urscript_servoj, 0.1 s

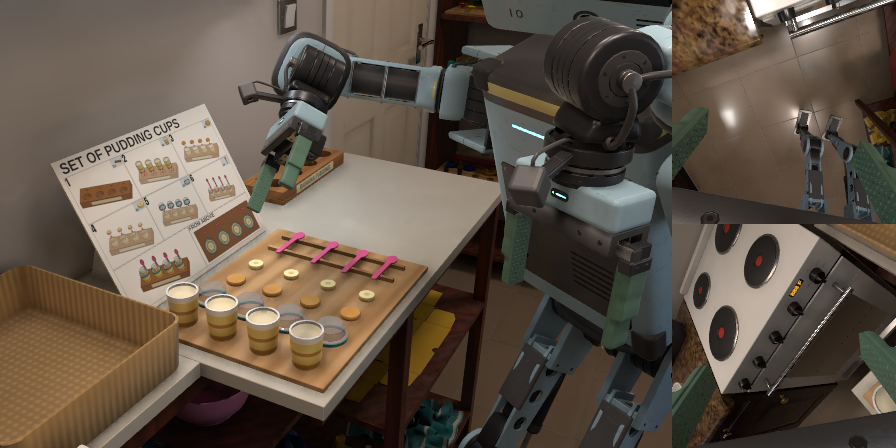R joints 114 46 -79 112 72 -57 83, 567 -107 1166, 62 49 -62, 4 -80 -60, 110. L joints -15 140 40 80 129 -92 22, 507 362 1225, 0 0 -100, 0 -100 0, 110. Torso joints 462. Base. Camera 970 736 1560, -47 -77 -43, -86 51 2
servoj([1.9888, 0.8068, -1.3736, 1.9525, 1.2538, -0.9951, 1.4496]) # right
rq_move(0) # right
servoj([-0.2614, 2.4364, 0.7024, 1.3915, 2.2543, -1.5984, 0.3789]) # left
rq_move(0) # left
set_torso([0.462])
set_base([0.000, 0.000, 0.0000])

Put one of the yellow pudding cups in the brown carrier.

servoj([1.9820, 0.7794, -1.3766, 1.9180, 1.3303, -1.1831, 1.5698]) # right
set_base([0.000, 0.000, -0.0001])
